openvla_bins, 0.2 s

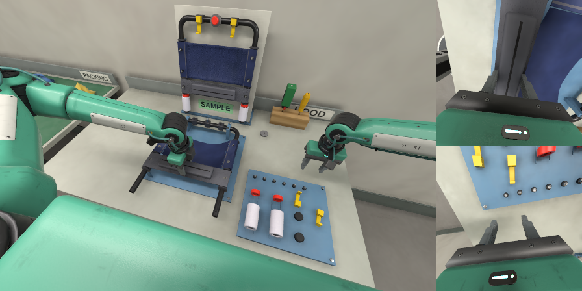R 359 84 632, 2 64 77, -96 -20 19, 54. L -128 80 646, 0 63 78, 27 -75 61, 49. Base. Head 15 51. Camera 1452, 0 -63 -78

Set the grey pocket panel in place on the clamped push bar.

128 128 128 128 128 128 126 128 128 128 128 128 127 91 128 128 128 128 128
